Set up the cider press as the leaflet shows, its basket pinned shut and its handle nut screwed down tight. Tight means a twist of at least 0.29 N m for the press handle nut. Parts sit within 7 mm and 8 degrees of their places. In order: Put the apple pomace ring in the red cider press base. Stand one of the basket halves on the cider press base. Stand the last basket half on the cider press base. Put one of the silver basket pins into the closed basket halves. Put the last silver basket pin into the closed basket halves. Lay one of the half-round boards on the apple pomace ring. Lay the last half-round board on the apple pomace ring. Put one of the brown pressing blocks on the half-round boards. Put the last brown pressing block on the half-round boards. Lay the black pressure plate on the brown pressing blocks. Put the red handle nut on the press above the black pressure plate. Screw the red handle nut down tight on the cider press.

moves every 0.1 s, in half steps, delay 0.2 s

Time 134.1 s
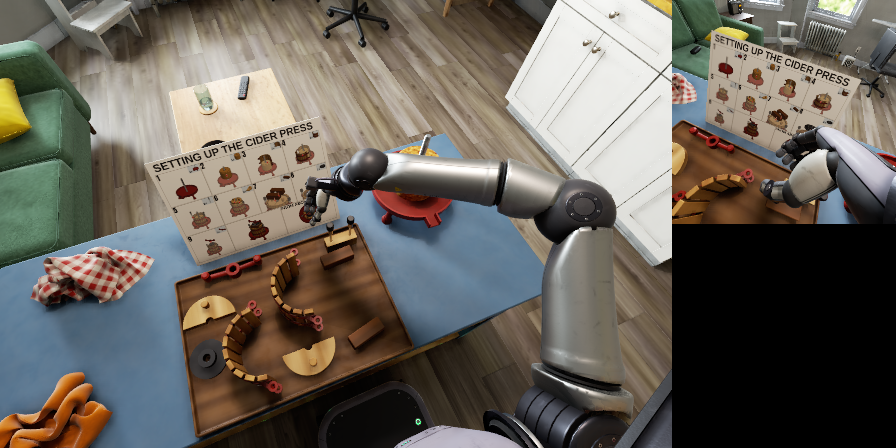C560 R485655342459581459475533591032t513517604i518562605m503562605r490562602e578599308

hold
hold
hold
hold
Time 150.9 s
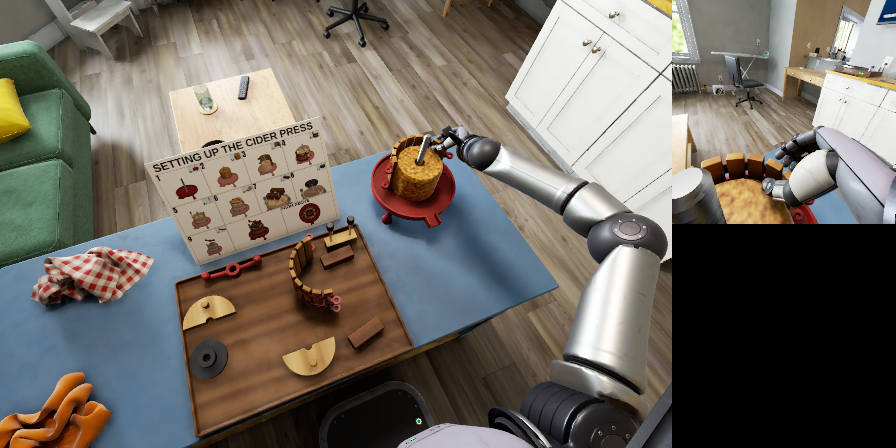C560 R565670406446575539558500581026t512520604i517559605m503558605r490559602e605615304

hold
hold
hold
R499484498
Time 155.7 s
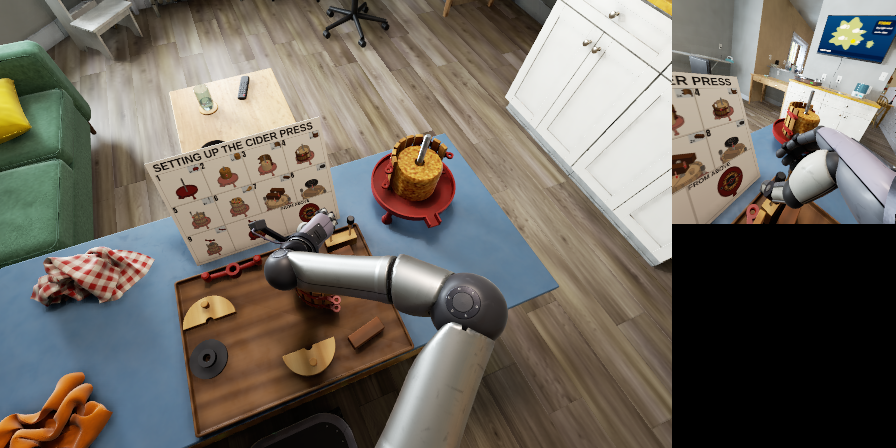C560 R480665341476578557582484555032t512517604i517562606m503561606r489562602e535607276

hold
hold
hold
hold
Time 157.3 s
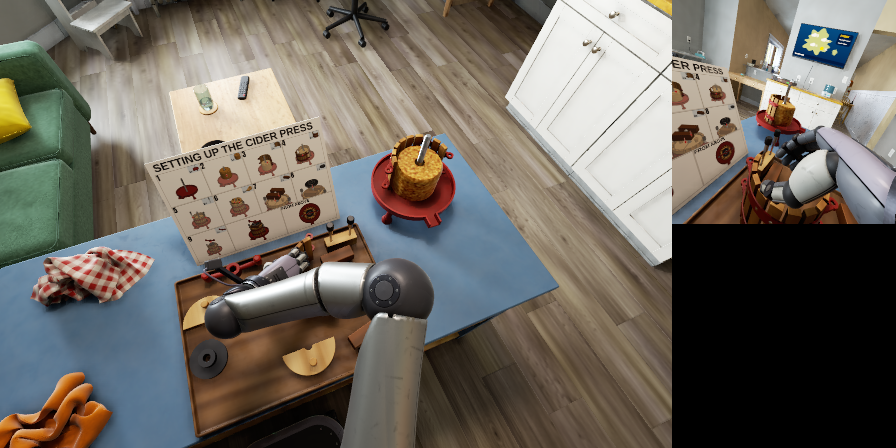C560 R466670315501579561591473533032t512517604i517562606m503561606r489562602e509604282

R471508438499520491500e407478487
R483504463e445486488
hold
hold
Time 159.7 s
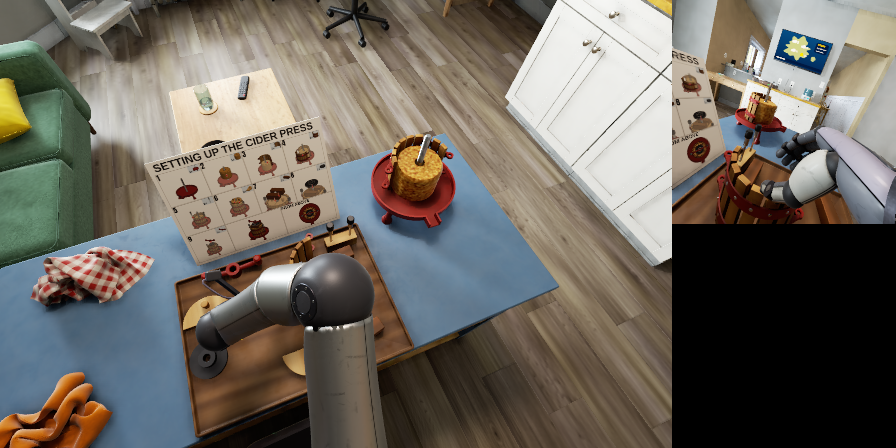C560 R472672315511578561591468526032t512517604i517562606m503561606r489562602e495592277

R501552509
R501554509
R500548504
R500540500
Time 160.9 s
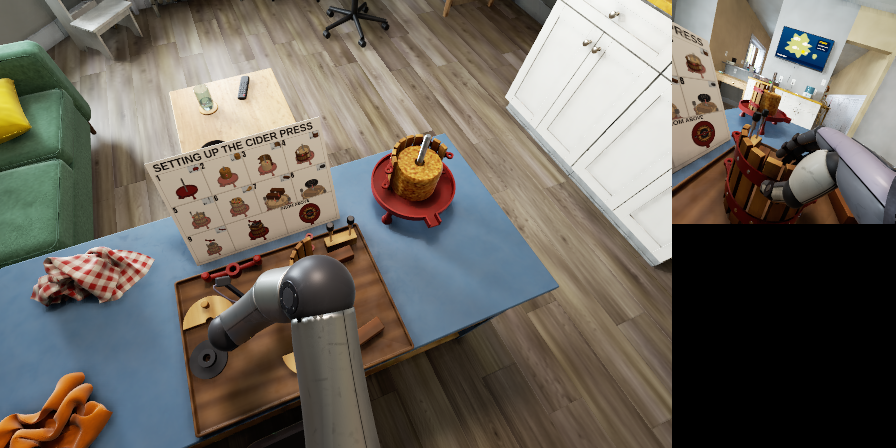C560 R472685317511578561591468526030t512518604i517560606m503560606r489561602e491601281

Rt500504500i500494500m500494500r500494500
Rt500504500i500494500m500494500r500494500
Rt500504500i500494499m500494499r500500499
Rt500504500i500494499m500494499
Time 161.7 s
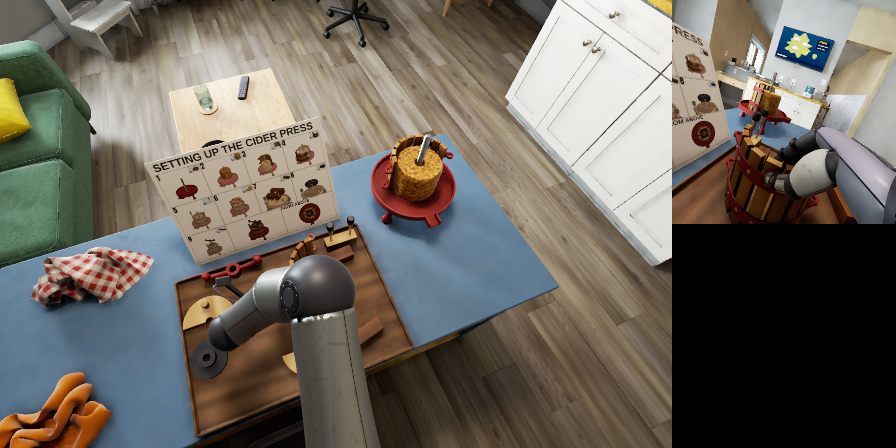C560 R472685317511578561591468526008t513527605i517548606m503546606r489555602e491601281

Rt503526488i499484493m501493495r501496499
Rt503527487i499483492m501491495
Ri500483492m501490495r500497499
Ri501482492
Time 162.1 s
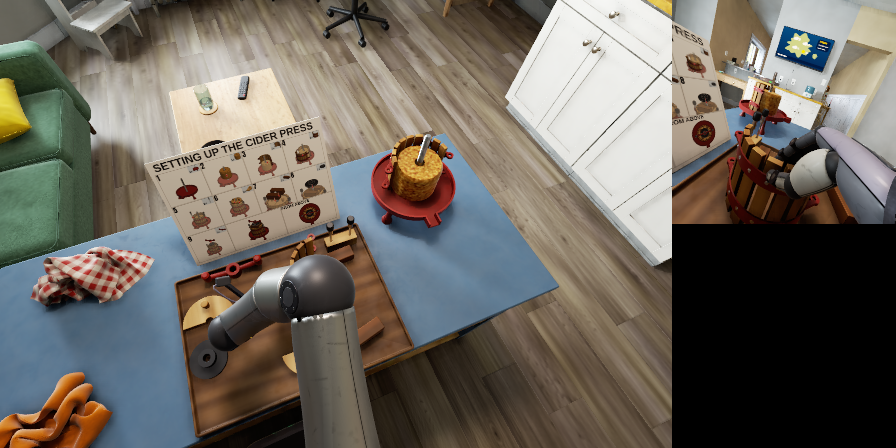C560 R472685317511579561591468526004t513531603i516548605m503546605r490552601e491601281

Rm500490495
Rr500498500
hold
hold
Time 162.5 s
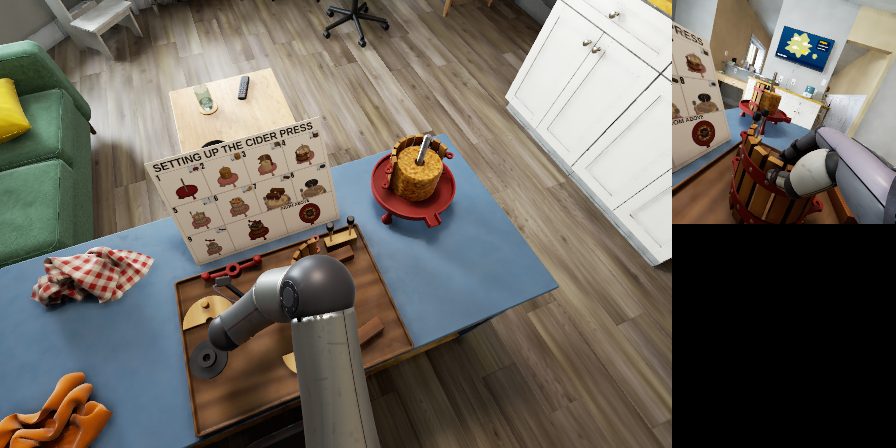C560 R472685317511579561591468526004t513531604i514547605m503546605r490550601e491601281

hold
hold
R498496497
Rt502526488r500498499
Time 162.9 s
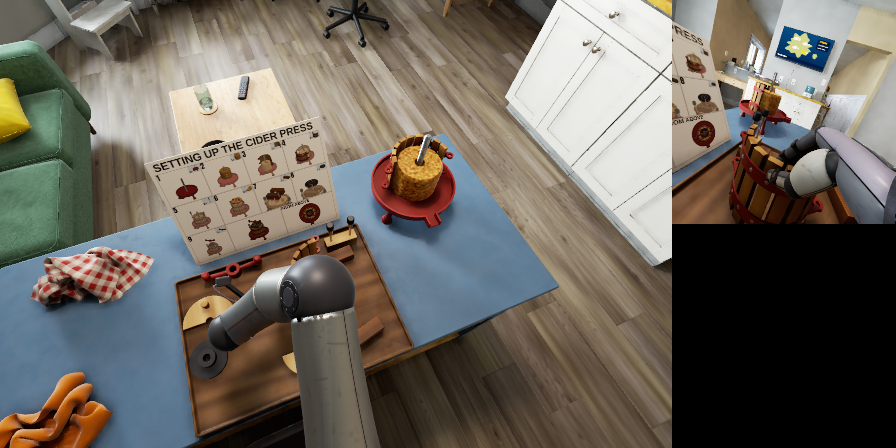C560 R472685317511579561591468526004t513530604i514547605m503546605r490550601e491601281

hold
hold
R499482498
R499468498
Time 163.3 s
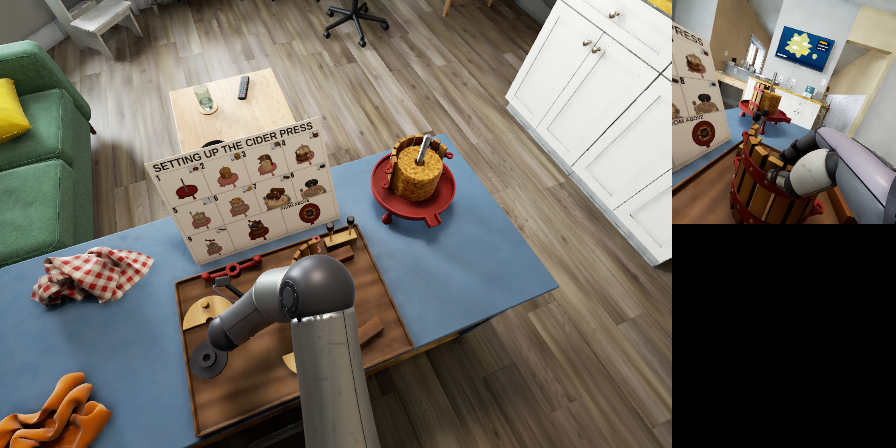C560 R472685317511579561591468526004t513530604i514548605m503546605r489549601e491601281

R501454497t501525487i502481491m501492496
R501446497
R501448497
R498458497500500500500t500525488i499482492
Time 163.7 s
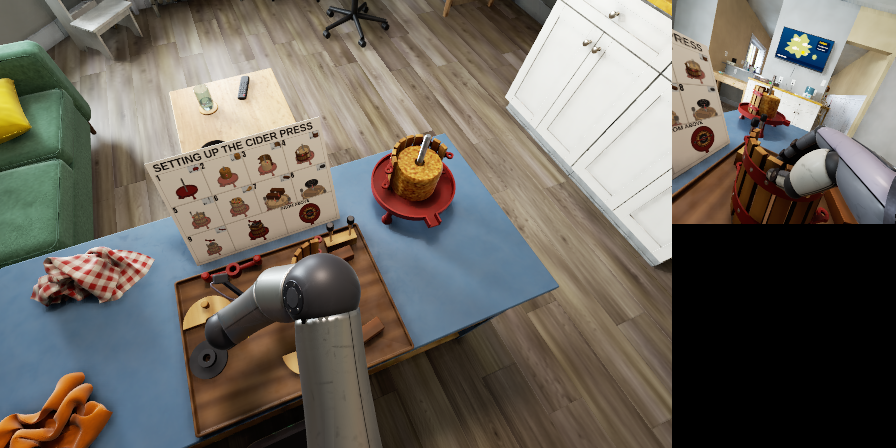C560 R472678317510579561591468526004t514530604i518548605m504546605r489550601e493597279

R498472497
hold
Ri497485493r501497499
hold
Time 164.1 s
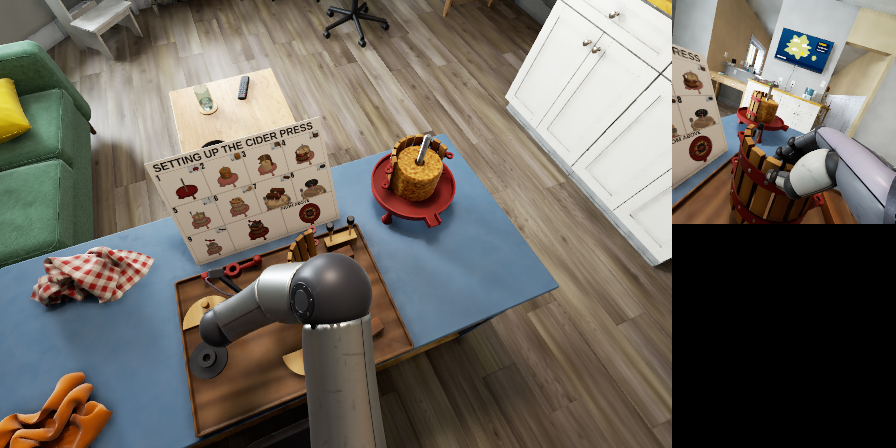C560 R472674317510579561591468526004t514530604i520547605m504545605r489550601e495593278

hold
R491478496502496499500t501527487i494487494
R483456494502490499500
R469426490500482500500
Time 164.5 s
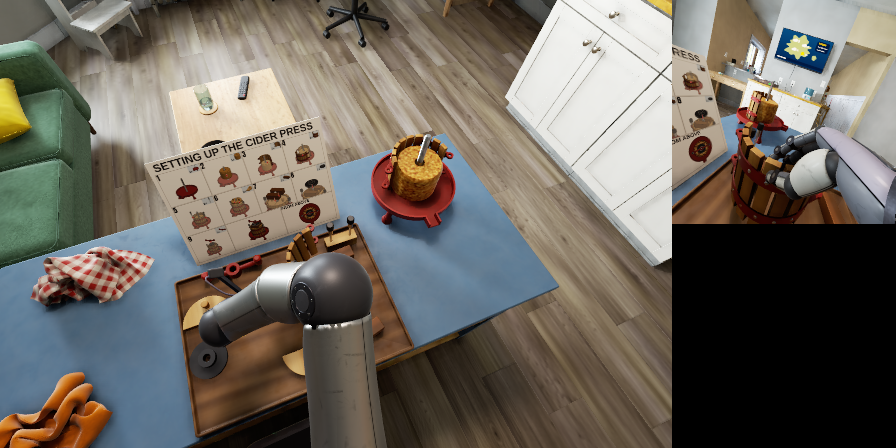C560 R472672317509579561591468527004t512530604i520547605m504546605r490550601e495593277

R460404486500478500500i498483492
R452388484501474502500
R449382483501472502500
R450382485501472502500
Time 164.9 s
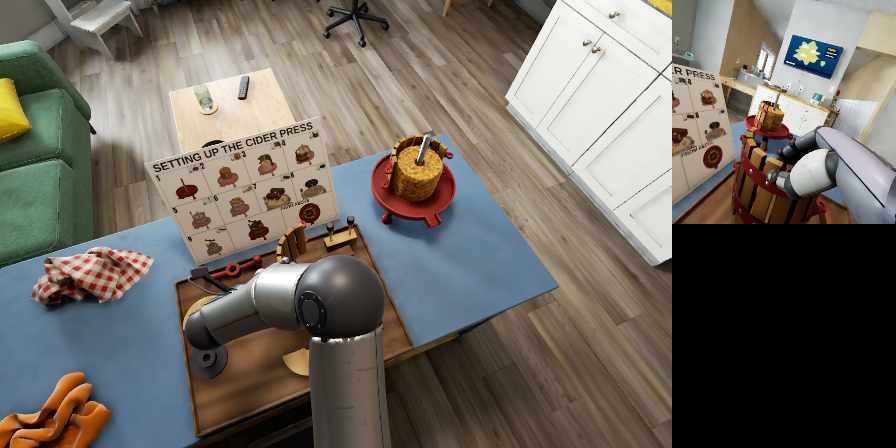C560 R466659315502579562587468537004t512530604i520547605m504546605r490550601e498584272

R454390485502474499500
R463410489502480499500
R472434491502486499500t503526488
R483462494500492500500e515492489
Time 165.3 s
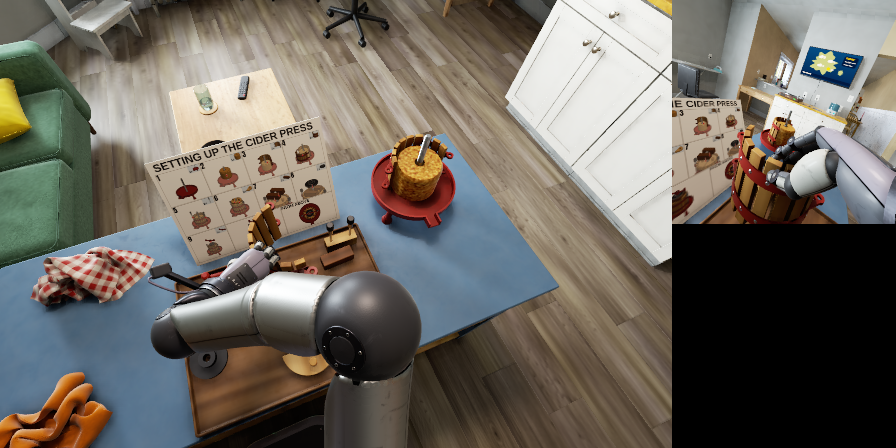C560 R458641313492578562581469550004t512530604i521547605m504546605r490550601e504575264

hold
hold
hold
hold
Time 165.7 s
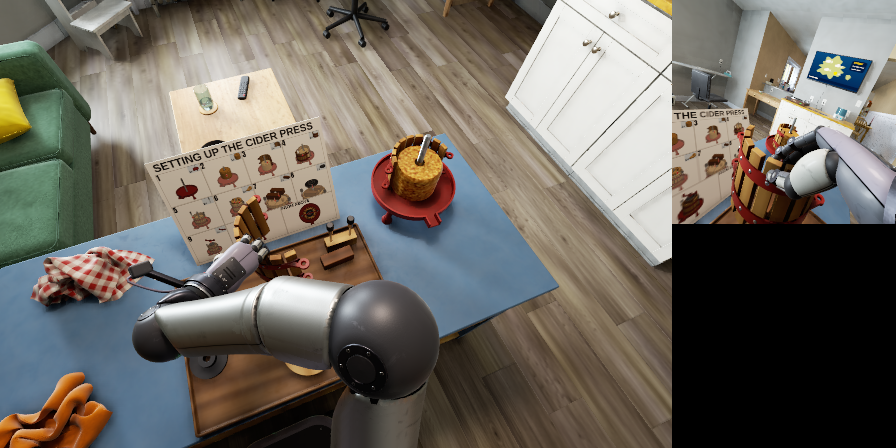C560 R456636313490579561579469553004t513530604i521547605m504546605r490550601e505574262

hold
B500498500
B500494500
B500489500
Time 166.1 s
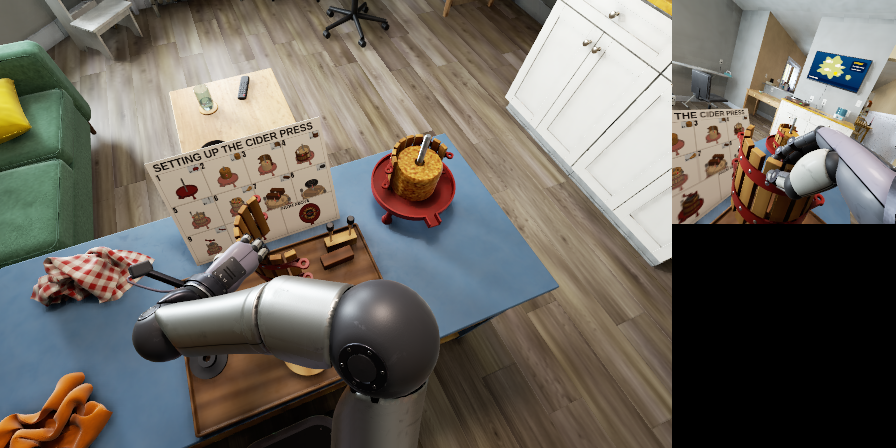C560 R456636313490579561579469553004t513530604i521547605m504546605r490550601e506574263

Rt504526488i496482491r500496498 B500482500
B500476500
B500470500
Rm500493496r500500501 B499464499
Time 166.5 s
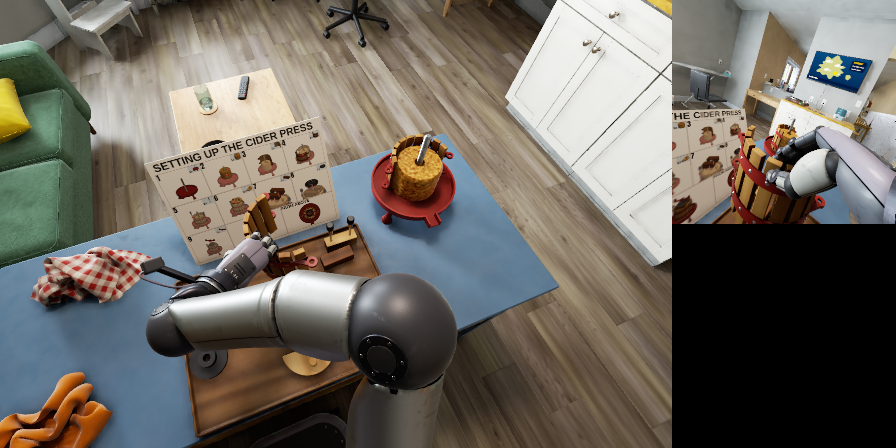C560 R462636315490578561579469553004t514530604i516548605m504545605r490548600e512574265

B499458499
B500454500
B500449500
R500498500t501525488m500495497r500499500 B499445499
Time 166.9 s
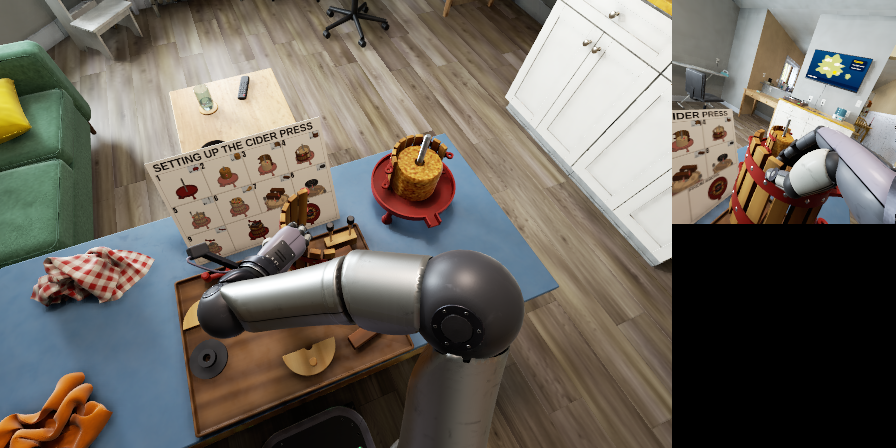C560 R481636322490578561579469553003t515530604i515548605m504544604r490548601e529574271

B499441499
B500437500
B500434500
Rt500525488i502481490r500499500 B499431499
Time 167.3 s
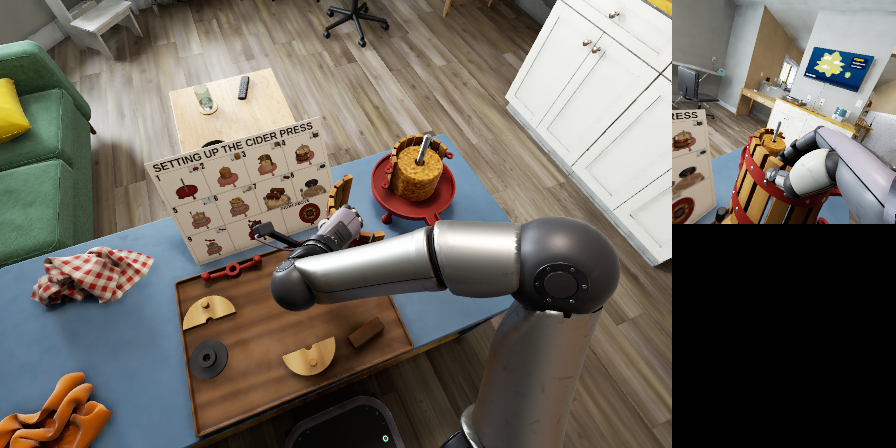C560 R506636332490578561579469553003t515530604i515548605m504544604r490547601e553574280

B499429499
B499428499
B499427499
B499426500
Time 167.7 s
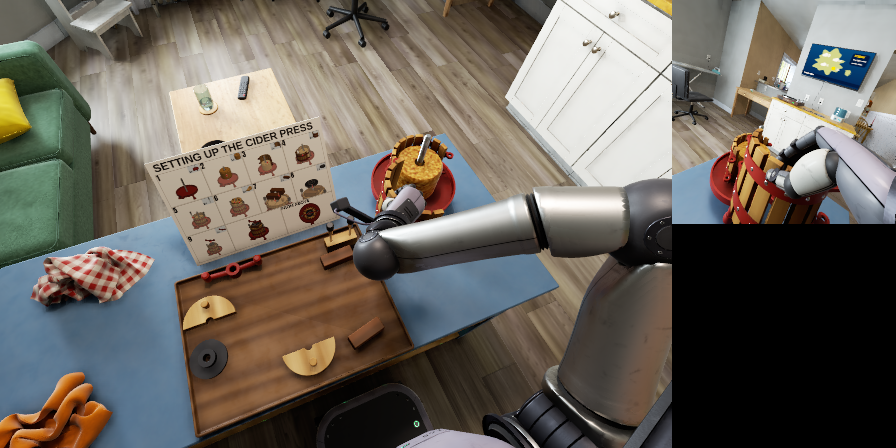C560 R532636341490578561579469552004t514530604i516548605m504545604r490547601e581574291

B500426500
B500427499
Rt500524488r500498499 B499428499
B499430499
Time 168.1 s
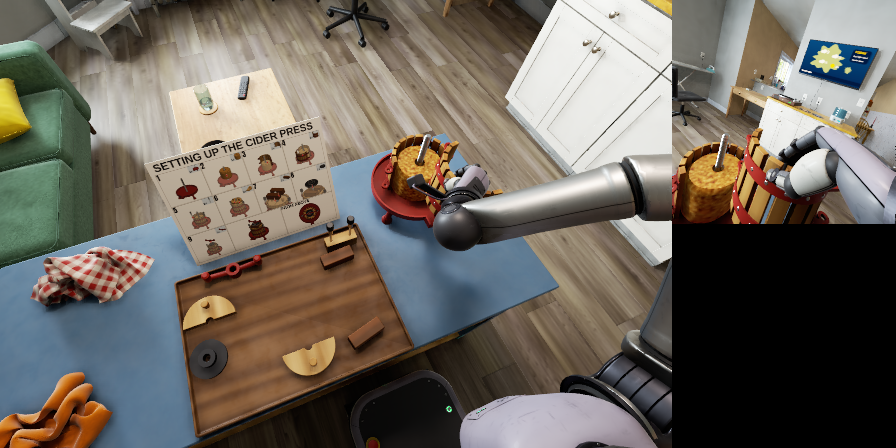C560 R562636353490578561579469552004t514530604i516548605m504545604r490547601e611574302

B499432500
B500434500
B500437499
B499441499
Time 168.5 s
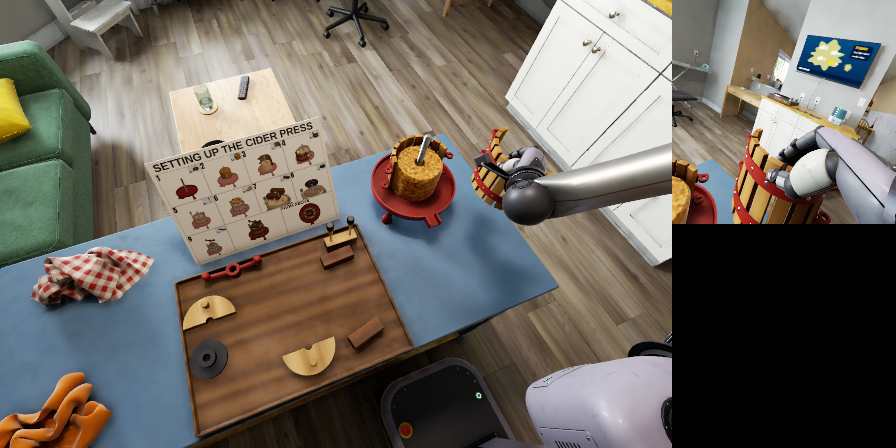C560 R590636363490578561579469552004t514530604i516548605m504545604r490546601e640574313

Rt499524489i501480490r500499500 B499445500
B500450500
B500455499
B500459499
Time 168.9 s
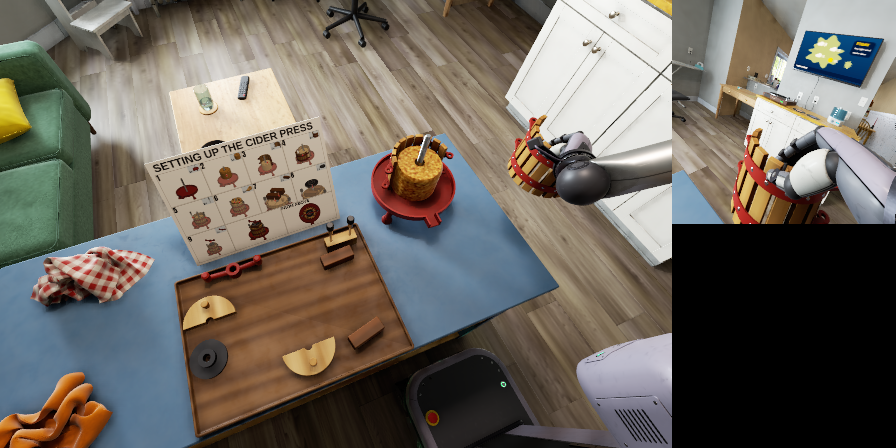C560 R616636373490578561580469552004t513530604i517548605m504545605r490547601e662574321

B500464500
B499471500
Ri500481491m500494497r500497499 B499477500
B500482500
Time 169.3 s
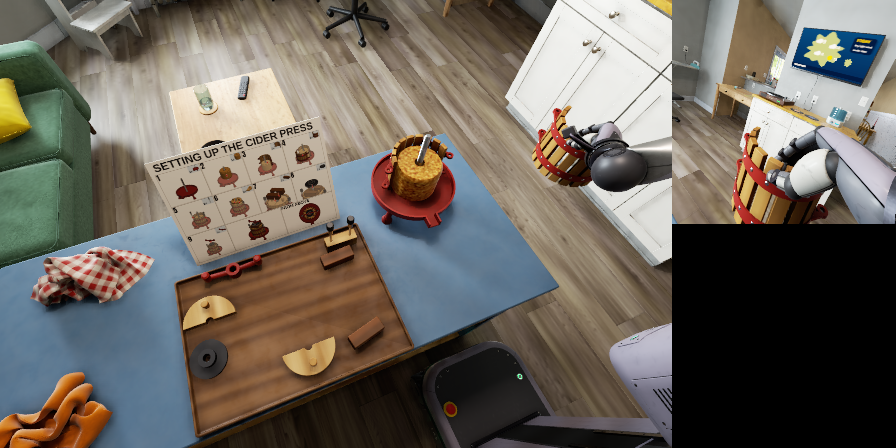C560 R629636378490579561580469552004t513530604i517548605m504545605r490547601e677574326

B500488500
hold
hold
hold
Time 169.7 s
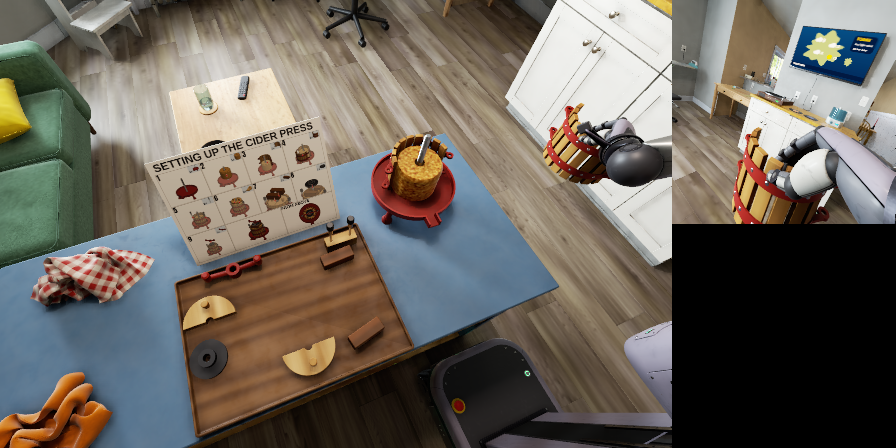C560 R633636379490579561580469552004t513530604i516548605m503545605r490546601e682574328

hold
hold
hold
hold
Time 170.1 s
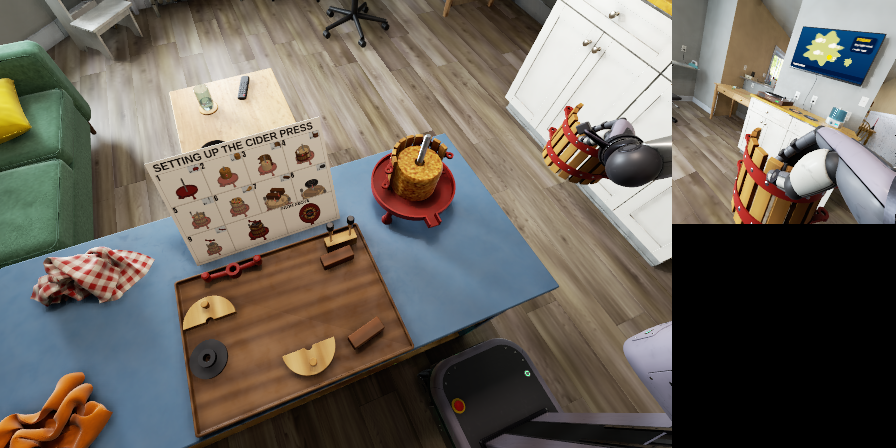C560 R633636379491578561580469552004t513530604i516548605m503545605r490546601e682574328

hold
R479498491500490500500
R461498488500478500500
R439498482500466500500
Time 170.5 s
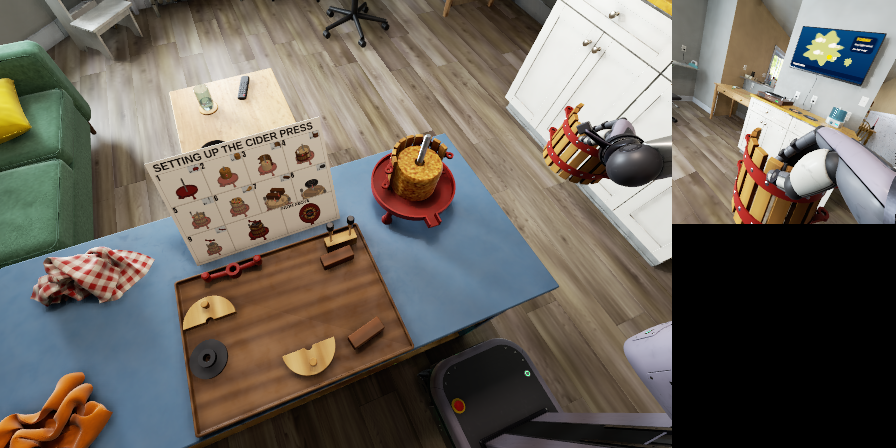C560 R632636379490578561579469553004t513530604i516548605m503545604r490546601e682574328

R425496479500460500500
R420496477501458502500
R417496476501456502500t499524489i500480490m501495498r501496499
R418498478499456503500
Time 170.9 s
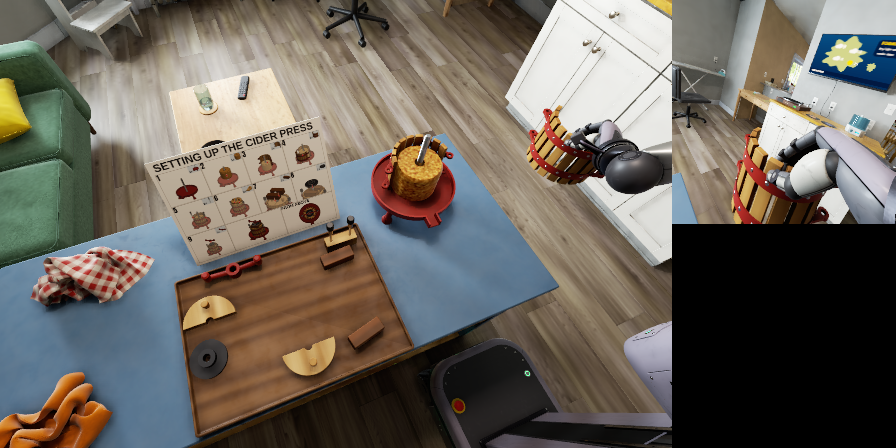C560 R620636376477579557566469569004t513530604i516548605m503545605r490546601e680573328

R418498478498454501500
R418498478498454501500i498484492r500495497
R418496478501454502500
R418496478501456502500
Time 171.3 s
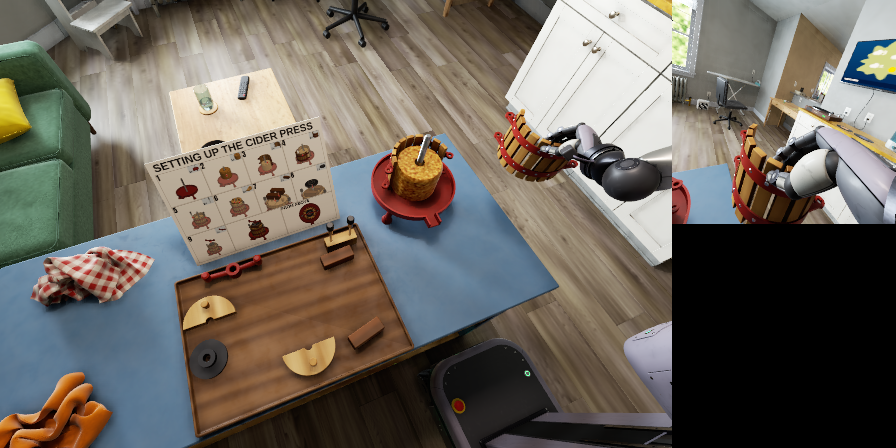C560 R606636372462579548546471584004t512529604i519547605m504545605r490547602e677574329

R417496481501456502500
R416498479499456503500
R416498479499454503500
R417498481498454501500
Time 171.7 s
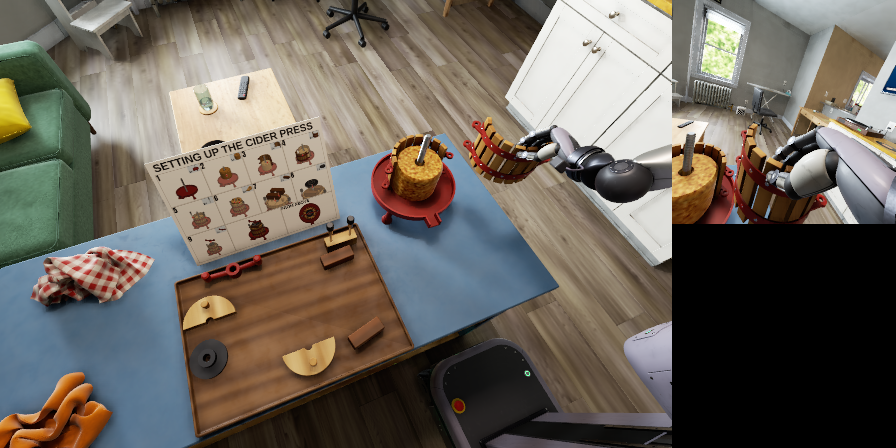C560 R591636368450578537523471593004t512529604i520546605m504545605r490547602e675575330

R417498481498454501500
R417502481499456503500
R419514480499456503500e473532525
R423540482501458502500t501526488i497485493e466546533
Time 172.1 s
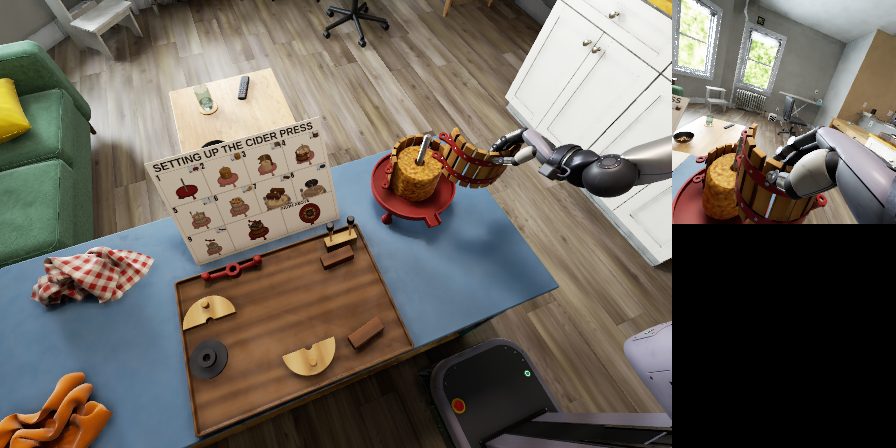C560 R577637365441578521497472596004t512529604i520546605m504545605r490547602e671578333

R431568485501464502500
R452592489500474500500
R474600492i494487494
R491588496
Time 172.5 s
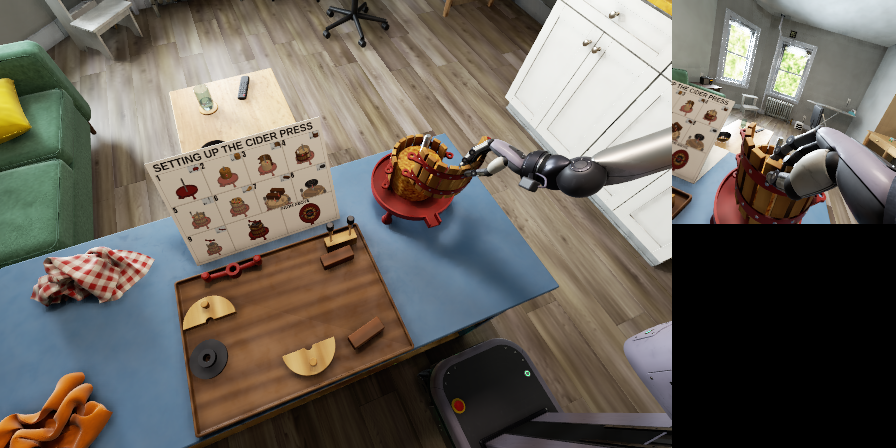C560 R564647362438578508477472593004t512528604i523545604m504545605r490548602e665587338

R499566498501498502500t502526488i496486493r501494497
R501536497i500481491
hold
Ri497483492r500496498
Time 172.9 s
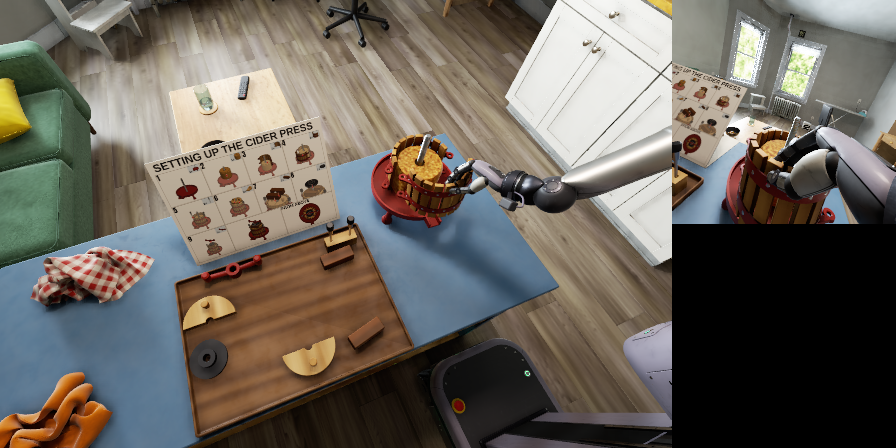C560 R563660361438578506474472593004t512529604i520547605m504545605r490547601e661595342

hold
R501498497t503525489i500482491
Ri502480490
hold
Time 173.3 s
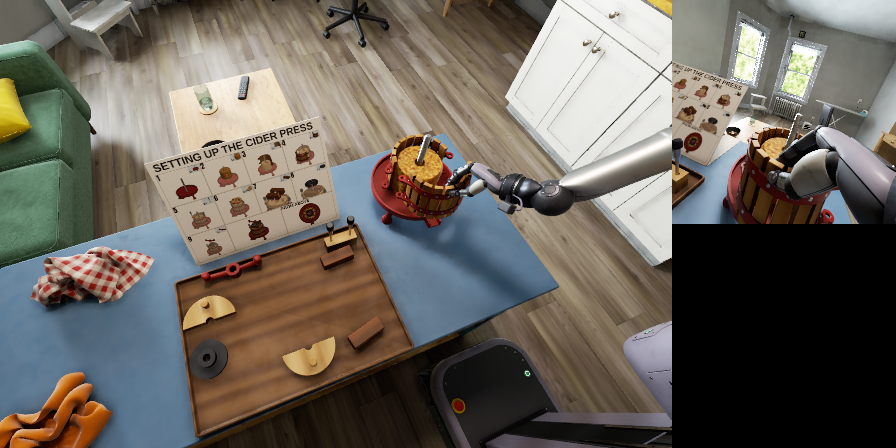C560 R563660361437578506474472592004t511529604i514548605m504545605r490545600e661595343

R500498500
R498500508502494503500i499482491
R495504519504486507500
R493508527505478509500
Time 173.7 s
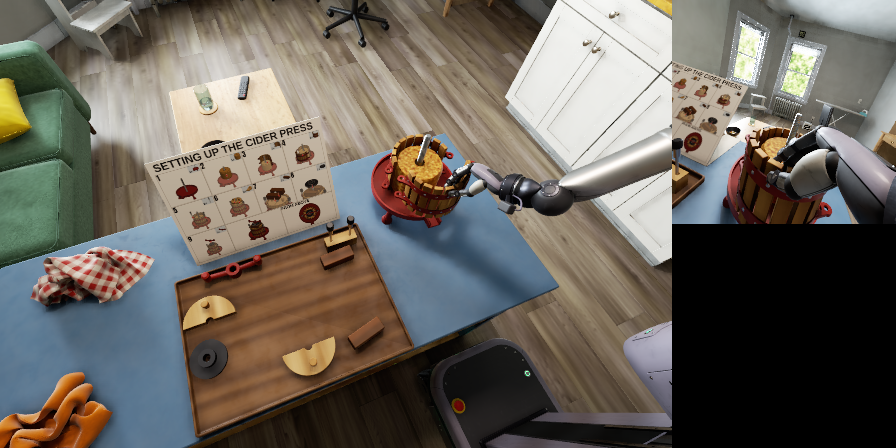C560 R563660362437578506473472592004t512529604i518547605m504545605r490546600e661596343

R493508532508476509500
R494508529508476509500
R495506524507480508500
R496504514
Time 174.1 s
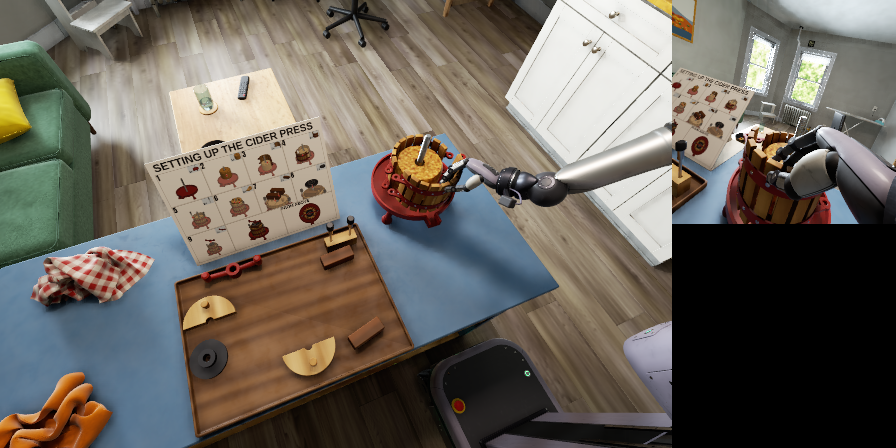C560 R561662367433574500463467587004t512529604i520547605m504545605r490547601e665602346

Rt504526488
R500498500
hold
R501496497501500502500
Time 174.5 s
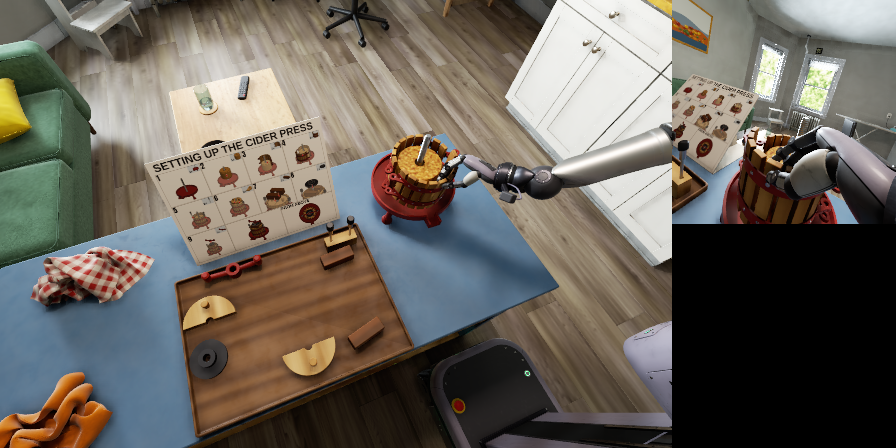C560 R561663369432573497459465584004t513529604i520547605m504545605r490546601e667605348

hold
hold
hold
R500506500497504499500
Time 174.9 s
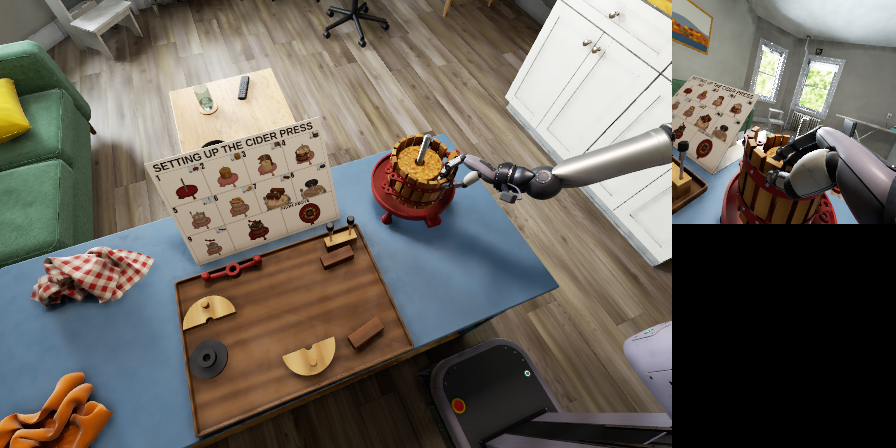C560 R561663369431573497459465584004t513529604i520547605m504545605r490546601e667605348

R501516502494508497500
R500522504491510496500
R499524503491510496500
R499522503494508497500
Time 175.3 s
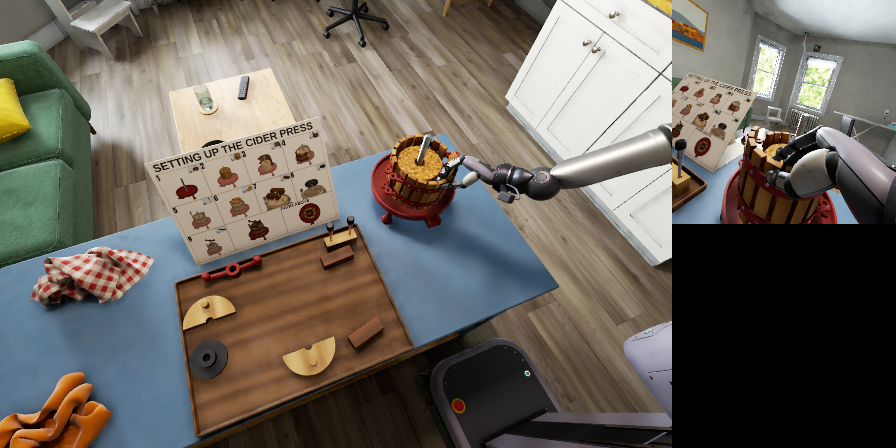C560 R561666369432574497462469587004t513529604i520547605m504545605r490546601e666606348

R499518503496506498500
R499510503
hold
hold
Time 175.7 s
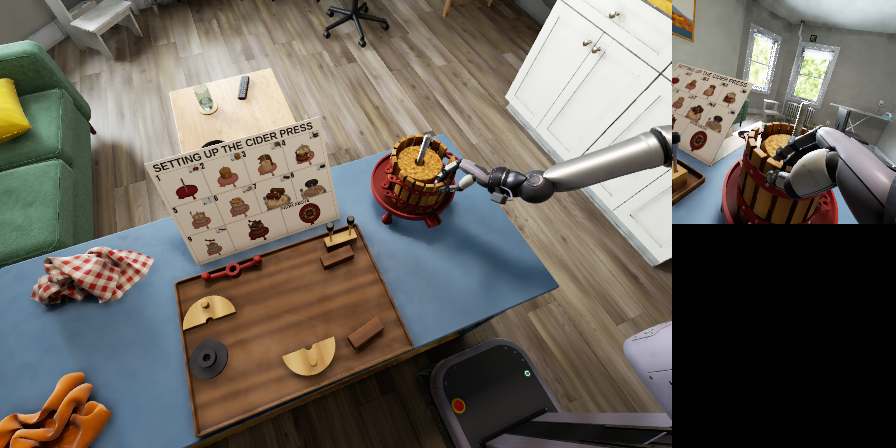C560 R561669370433574497465472589004t513529604i520547605m504545605r490546601e664607348

hold
R498498504499500498500
R495496512
R494496517t504526488i497482490r501496499
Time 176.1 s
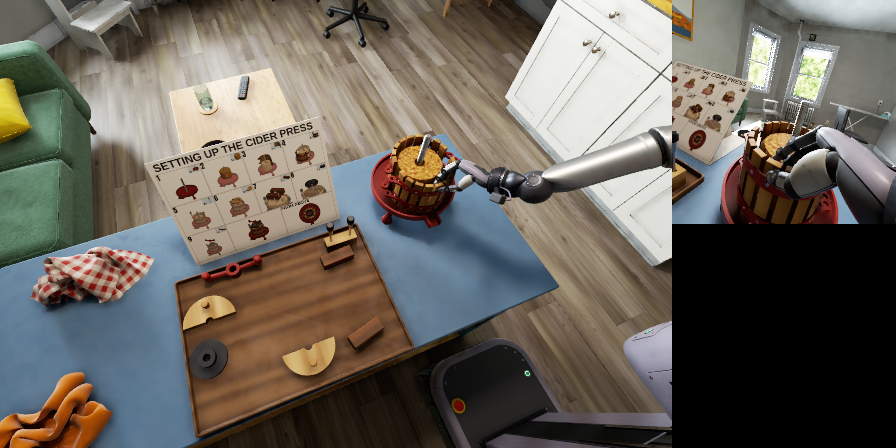C560 R561669371434575497465473590004t513529604i520547605m504545605r490546601e663607347

R493496520
hold
hold
R500498500
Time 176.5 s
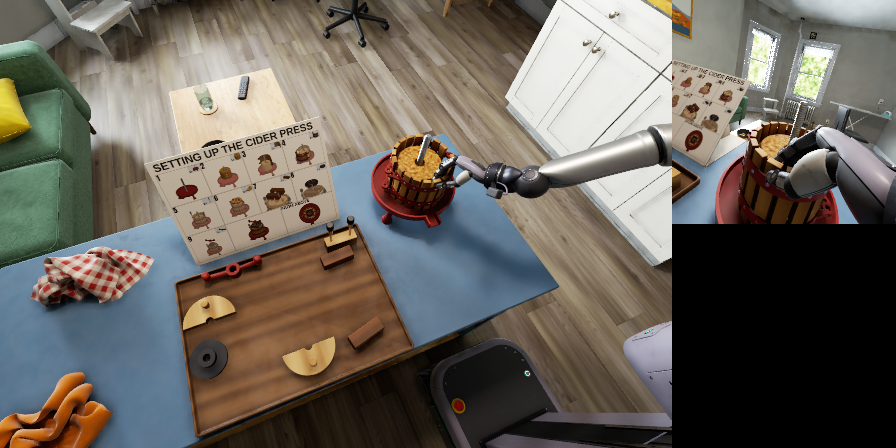C560 R560669374434575496465473590004t513529604i516547604m504544605r490545601e662607347

hold
hold
hold
R498498504500498500500
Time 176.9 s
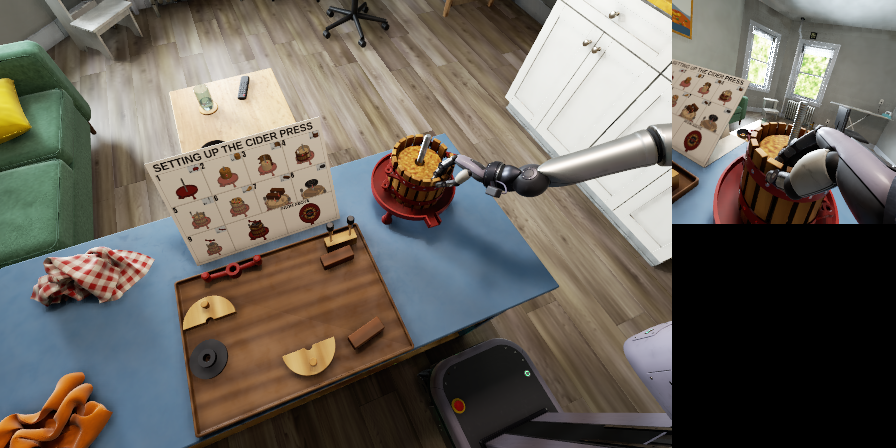C560 R560669374434575497465473590004t513529604i516547604m504544605r490545601e662607347

R496500509501494502500
R495502512503492501500
R496502509
hold
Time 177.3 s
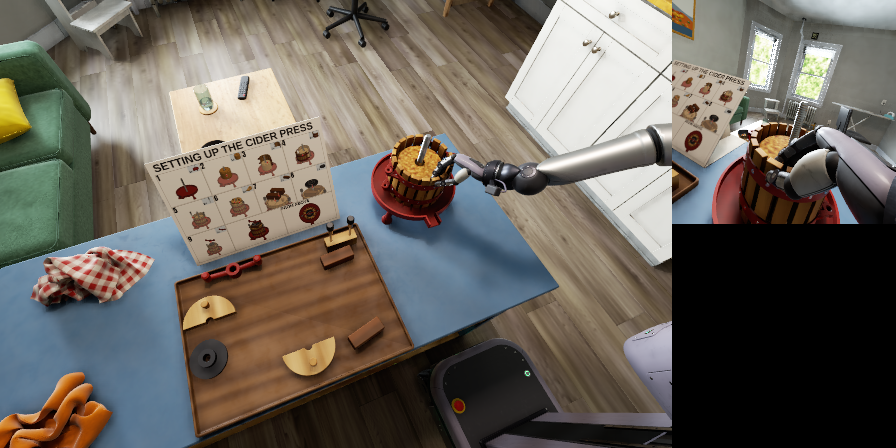C560 R559669376434575495462472588004t513529604i516547604m504544605r490545601e662608348

R498502501500498500500
hold
hold
hold
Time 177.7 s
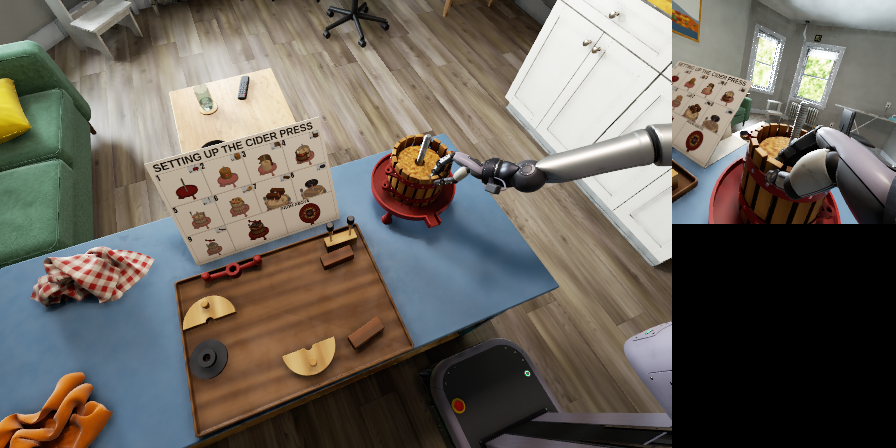C560 R559669376434575494461472588004t513529604i516547604m504544605r490545601e662608348

R497502499
R496502500501498502500
hold
hold
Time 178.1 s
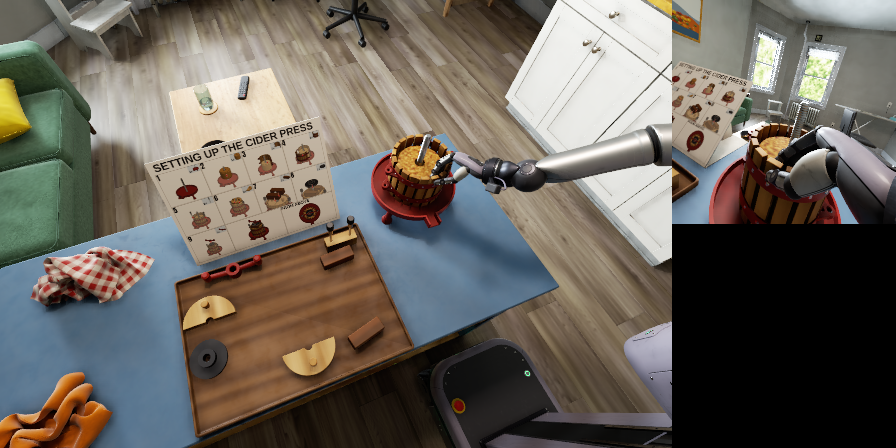C560 R559669376434575494460472587004t513529604i516547604m504544605r490545601e662609348

hold
Rt502526488i500482491
hold
R497502499
